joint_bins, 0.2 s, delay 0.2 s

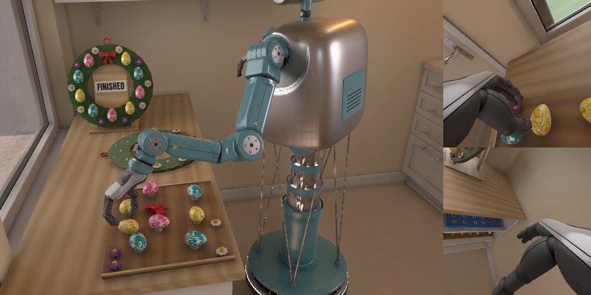R joints 29 17 -14 133 13 -115 24, 442 -203 202, 0 0 -100, 100 0 0, 96, tips 15 -12 123, 21 106 124, 4 106 125. L joints -13 35 71 85 18 -75 21, 143 780 85, 0 0 -100, -13 -99 0, 38, tips 15 -20 124, 24 -73 125, 6 -73 125. Torso joints 333. Base. Camera -621 1267 719, 58 -69 -44, -77 -64 -1

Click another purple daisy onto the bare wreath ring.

128 128 128 128 128 128 128 255 128 128 128 128 128 128 128 128 128 131 135 128 109 125 138 130 101 128 128 128 128 128 128 128 128 128 128 128 128 128
